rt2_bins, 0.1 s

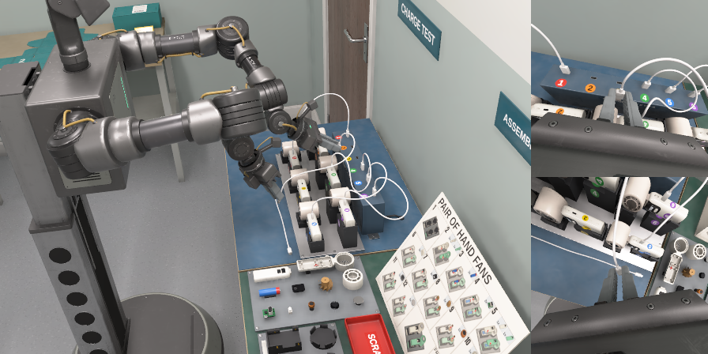R 518 -108 134, 44 3 -90, 55 -80 24, 10. L 719 71 154, 83 1 -55, 0 -100 -2, 15. Base. Camera 429 -1373 1105, 4 81 -58, 99 -10 -8

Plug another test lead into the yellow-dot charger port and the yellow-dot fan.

0 129 129 129 131 126 125 255 137 128 126 127 127 129 255 128 128 128
